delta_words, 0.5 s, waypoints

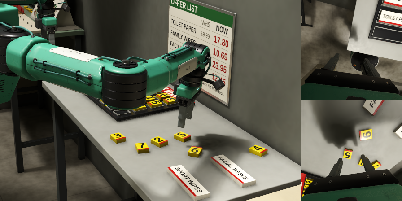R 116 616 1417, -9 99 5, -37 1 -93, 60. L -403 543 1964, 0 100 -1, 49 -1 -87, 80. Base. Camera 695, 1 37 93, 100 -2 0

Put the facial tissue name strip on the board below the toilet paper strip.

R right 89 down 17 near 136 tipnear 3 cw 32 tipright 3 L right 0 B500500500
